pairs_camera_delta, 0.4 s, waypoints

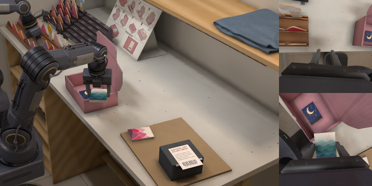R -166 2 1786, -2 69 72, 100 2 0, 69. L -466 -216 2099, 31 79 53, 48 35 -81, 34. Base. Camera 1043, 2 -86 -52

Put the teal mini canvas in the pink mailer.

R: position x=-53 y=-71 z=+134 rotation rx=+0.4 ry=-23.9 rz=-14.5 grip=-3 | L: position x=+0 y=+0 z=+1 | base forward=+0 left=+0 turn_left=+0.0
